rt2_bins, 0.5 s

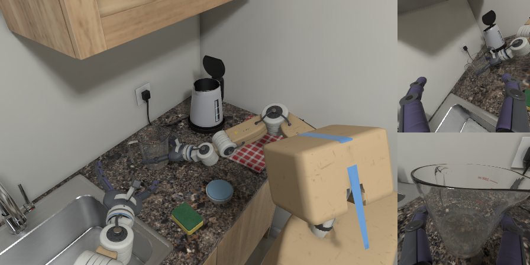R 680 -138 69, 94 24 -25, 24 -97 0, 126, tips 0 -75 146, 0 74 146. L 501 115 258, 69 -70 -17, -68 -55 -49, 126, tips 0 81 142, 0 -81 143. Camera 13 416 829, 49 -61 -62, -79 -61 -1

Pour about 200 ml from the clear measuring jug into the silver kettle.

0 129 128 125 128 128 58 0 128 128 128 128 128 128 128 128 128 128 128 128 0 128 128 128 128 128 128
